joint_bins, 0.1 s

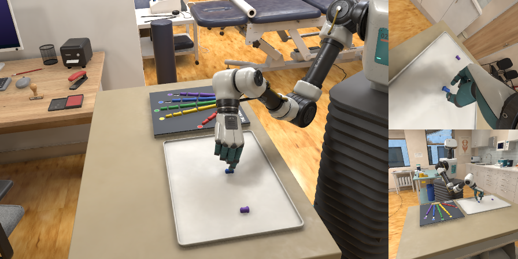R joints 39 2 101 28 -103 -48, 574 -167 840, 14 -9 -99, 53 85 0, 12, tips 15 28 124, 15 65 126, 6 44 75, -10 40 66, -21 39 59. Torso joints 251. Base. Camera 1148 429 1458, -52 -68 -52, -77 63 -6

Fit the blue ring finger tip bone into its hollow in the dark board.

127 128 127 128 130 127 30 128 128 128 128 128 128 128 128 128 128 128 128 128 128 128 128 128 128 128
